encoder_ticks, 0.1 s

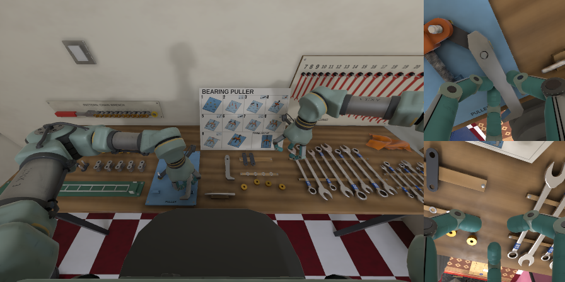R joints 109 52 -121 102 -107 86 -55, 500 -318 99, 0 0 -100, -25 -97 0, 35, tips 0 -26 133, 22 13 133, -22 13 133. L joints 80 34 -91 128 -136 104 -25, 385 101 49, 2 -7 -100, 5 -100 7, 13, tips 0 25 146, 8 -5 145, -7 -5 144. Torso joints 331. Base. Head 0 46. Camera 122 -1 567, 69 0 -73, 0 -100 0
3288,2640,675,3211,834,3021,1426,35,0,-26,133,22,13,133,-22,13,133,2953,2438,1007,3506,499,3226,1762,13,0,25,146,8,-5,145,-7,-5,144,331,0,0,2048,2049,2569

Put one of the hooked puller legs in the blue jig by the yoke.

3288,2640,675,3211,834,3021,1426,36,0,-26,133,23,13,133,-22,13,133,2935,2439,995,3497,480,3210,1762,0,0,14,142,8,1,143,-6,4,141,331,0,0,2048,2049,2569
